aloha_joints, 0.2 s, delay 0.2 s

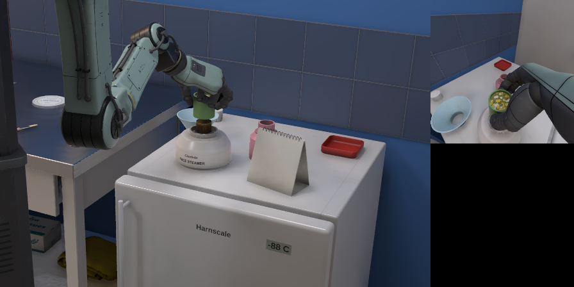R joints -48 -2 112 -31 -73 88, 495 327 167, 26 47 -84, 87 -49 0, 49, tips 20 21 149, 31 89 150, 8 90 150, -13 50 68. Torso joints 816. Base. Camera -296 -1174 731, 45 81 -37, 88 -47 3
[-0.836, -0.039, 1.946, -0.540, -1.266, 1.538, 0.43, 0.020, 0.021, 0.149, 0.031, 0.089, 0.150, 0.008, 0.090, 0.150, -0.013, 0.050, 0.068, 0.816, 0.000, 0.000, 0.000]

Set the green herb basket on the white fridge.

[-0.793, 0.077, 1.814, -0.528, -1.243, 1.517, 0.30, 0.021, 0.036, 0.147, 0.030, 0.081, 0.149, 0.008, 0.081, 0.148, -0.013, 0.050, 0.068, 0.816, 0.000, 0.000, 0.000]
